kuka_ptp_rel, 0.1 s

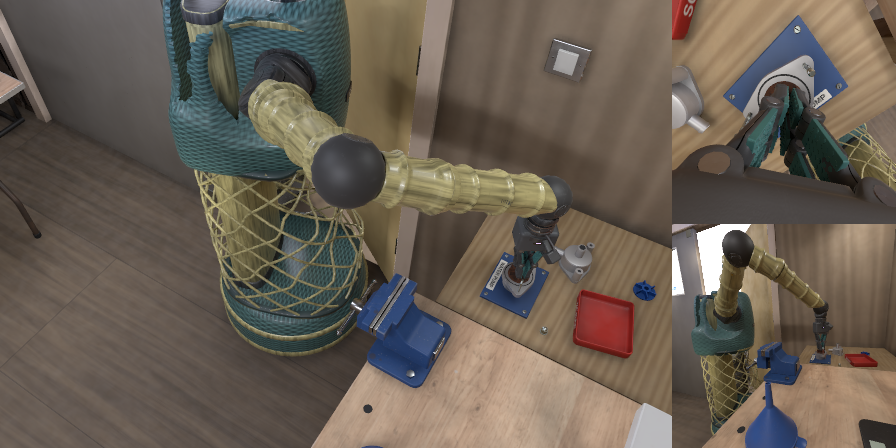R joints 136 51 28 109 -69 -61 -65, 691 -380 80, 0 1 -100, -98 -21 0, 4. Torso joints 613. Base. Camera 468 -1265 1199, -15 62 -77, 97 23 0

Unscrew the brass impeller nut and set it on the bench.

PTP_REL {A1 -0.87, A2 1.02, A3 1.58, A4 -0.01, A5 -0.90, A6 -1.11, A7 -11.04}
GRIP(0.0)
